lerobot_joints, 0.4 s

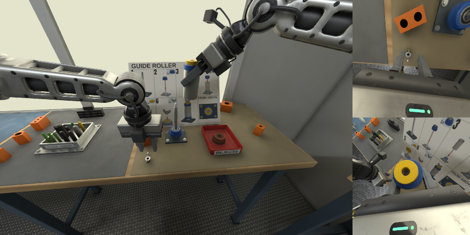R joints 117 40 -93 96 -66 58 -3, 502 -42 1050, 35 61 -71, 87 -50 0, 50. L joints 114 33 -108 114 -78 75 75, 396 93 858, 8 -4 -100, -3 -100 3, 34. Torso joints 267. Base. Head 0 34. Camera 129 0 1159, 83 0 -56, 0 -100 0
{"right_j1.pos": 117.0, "right_j2.pos": 39.7, "right_j3.pos": -92.6, "right_j4.pos": 95.7, "right_j5.pos": -65.5, "right_j6.pos": 57.5, "right_j7.pos": -2.6, "right_grip.pos": 45, "left_j1.pos": 113.8, "left_j2.pos": 33.3, "left_j3.pos": -108.2, "left_j4.pos": 113.6, "left_j5.pos": -77.6, "left_j6.pos": 75.0, "left_j7.pos": 74.9, "left_grip.pos": 31, "t1.pos": 266.8, "forward.pos": 0.0, "left.pos": 0.0, "turn_left.pos": 0.0, "pan.pos": 0.0, "tilt.pos": 34.1}

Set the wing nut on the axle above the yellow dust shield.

{"right_j1.pos": 113.0, "right_j2.pos": 33.7, "right_j3.pos": -96.6, "right_j4.pos": 98.2, "right_j5.pos": -73.8, "right_j6.pos": 48.6, "right_j7.pos": 5.1, "right_grip.pos": 36, "left_j1.pos": 113.4, "left_j2.pos": 32.5, "left_j3.pos": -108.9, "left_j4.pos": 112.1, "left_j5.pos": -73.6, "left_j6.pos": 77.8, "left_j7.pos": 79.3, "left_grip.pos": 31, "t1.pos": 266.6, "forward.pos": -0.2, "left.pos": 0.0, "turn_left.pos": 0.0, "pan.pos": 0.0, "tilt.pos": 34.2}
